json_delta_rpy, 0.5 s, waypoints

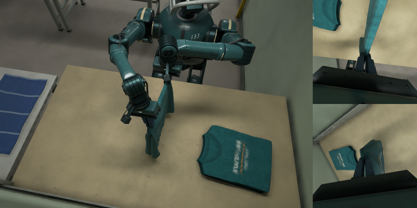R 619 -54 1172, 19 29 -94, -9 -95 -31, 6. L 401 -26 1172, 1 5 -100, -9 -99 -5, 7. Base. Camera 927 31 1934, -47 -9 -88, -21 98 1

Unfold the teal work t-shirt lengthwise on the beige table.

{"right": {"position": {"x": 0.0, "y": 0.4, "z": 0.2}, "rotation": {"roll": 0.0, "pitch": -0.1, "yaw": 0.0}, "grip": 0.00}, "left": {"position": {"x": 0.0, "y": 0.0, "z": 0.5}, "rotation": {"roll": -0.1, "pitch": 0.1, "yaw": 0.0}, "grip": 0.00}, "base": {"forward": 2.3, "left": 13.1, "turn_left": 0.0}}
